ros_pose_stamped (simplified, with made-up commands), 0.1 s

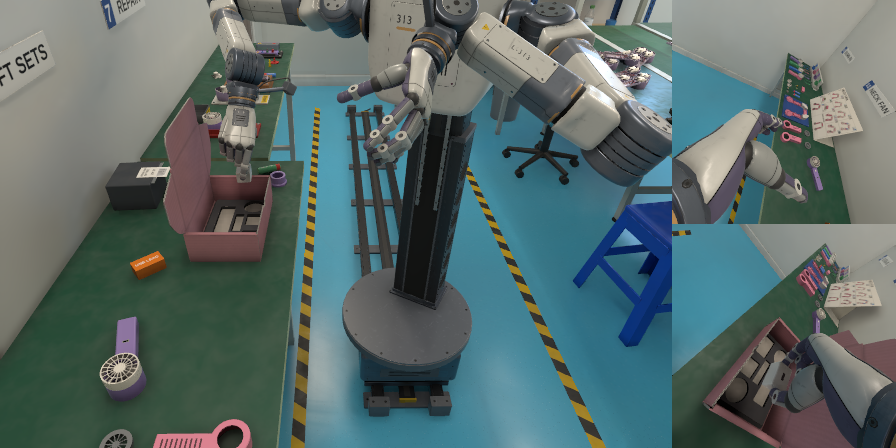R 393 -308 145, 3 -18 -98, 83 55 -7, 23, tips 15 20 124, 15 72 126, 6 45 63, -10 42 56, -22 41 51. L 545 57 401, 58 -67 -47, -65 -73 23, 96, tips 15 12 123, 21 -106 124, 4 -106 125, -13 -107 122, -28 -104 102. Camera 1087 327 671, -70 -39 -60, -49 87 0
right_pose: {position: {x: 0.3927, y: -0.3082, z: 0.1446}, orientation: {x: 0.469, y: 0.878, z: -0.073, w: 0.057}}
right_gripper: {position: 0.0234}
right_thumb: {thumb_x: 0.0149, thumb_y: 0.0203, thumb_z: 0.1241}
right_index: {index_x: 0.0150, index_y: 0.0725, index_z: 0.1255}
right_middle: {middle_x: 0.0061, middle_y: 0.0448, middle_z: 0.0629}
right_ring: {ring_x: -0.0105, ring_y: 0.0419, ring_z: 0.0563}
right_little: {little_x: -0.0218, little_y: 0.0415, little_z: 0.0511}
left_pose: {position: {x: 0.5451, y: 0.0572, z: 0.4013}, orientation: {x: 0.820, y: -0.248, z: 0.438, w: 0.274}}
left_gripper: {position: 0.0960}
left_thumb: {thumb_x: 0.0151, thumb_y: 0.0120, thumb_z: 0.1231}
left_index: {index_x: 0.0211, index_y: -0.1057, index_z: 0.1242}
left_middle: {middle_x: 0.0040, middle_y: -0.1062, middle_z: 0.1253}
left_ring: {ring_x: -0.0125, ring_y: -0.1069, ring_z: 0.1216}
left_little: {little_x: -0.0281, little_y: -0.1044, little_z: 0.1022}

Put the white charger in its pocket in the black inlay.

right_pose: {position: {x: 0.4045, y: -0.2912, z: 0.1116}, orientation: {x: 0.503, y: 0.859, z: -0.081, w: 0.055}}
right_gripper: {position: 0.0085}
right_thumb: {thumb_x: 0.0161, thumb_y: 0.0317, thumb_z: 0.1220}
right_index: {index_x: 0.0163, index_y: 0.0606, index_z: 0.1234}
right_ring: {ring_x: -0.0107, ring_y: 0.0421, ring_z: 0.0560}
right_little: {little_x: -0.0214, little_y: 0.0414, little_z: 0.0511}
left_pose: {position: {x: 0.5448, y: 0.0577, z: 0.4013}, orientation: {x: 0.820, y: -0.248, z: 0.438, w: 0.274}}
